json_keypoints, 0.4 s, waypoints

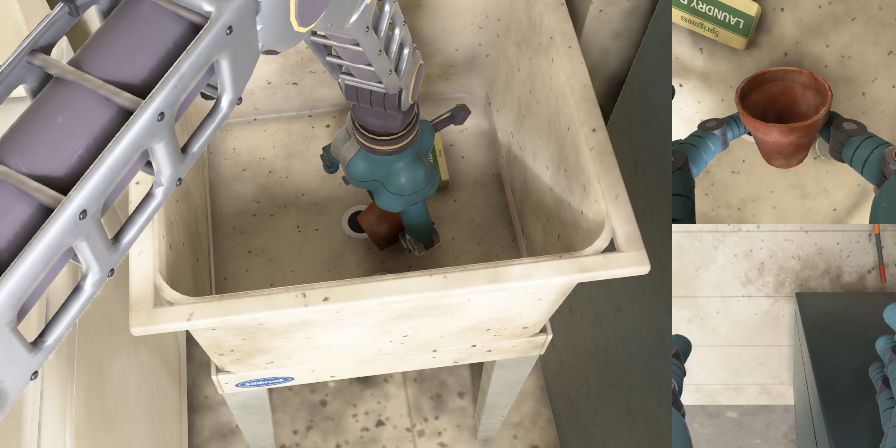R 651 44 265, 0 0 -100, 0 100 0, 202, tips 0 -119 232, 37 116 235, 0 116 235, -37 116 235. L 457 795 70, 7 4 -100, 38 -93 -1, 65, tips 0 48 232, 37 -125 232, 0 -45 234, -37 -125 232. Camera 332 169 1198, 3 48 -88, 99 -12 -3
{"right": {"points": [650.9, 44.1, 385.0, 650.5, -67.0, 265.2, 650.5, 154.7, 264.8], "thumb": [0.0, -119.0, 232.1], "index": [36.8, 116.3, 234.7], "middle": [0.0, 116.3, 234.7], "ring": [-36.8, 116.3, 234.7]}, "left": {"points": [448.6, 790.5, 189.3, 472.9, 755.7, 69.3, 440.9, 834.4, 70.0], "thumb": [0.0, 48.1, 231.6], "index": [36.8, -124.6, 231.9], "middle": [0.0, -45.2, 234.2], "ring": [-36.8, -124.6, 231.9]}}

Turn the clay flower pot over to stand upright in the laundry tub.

{"right": {"points": [650.8, 45.0, 385.0, 650.6, -66.0, 265.1, 650.6, 155.7, 264.8]}, "left": {"points": [459.3, 771.9, 194.2, 513.3, 757.0, 82.4, 485.5, 821.2, 82.3], "thumb": [0.0, 38.1, 229.7], "index": [36.9, -124.6, 231.8], "middle": [0.0, -30.9, 231.2], "ring": [-36.9, -124.6, 231.8]}}
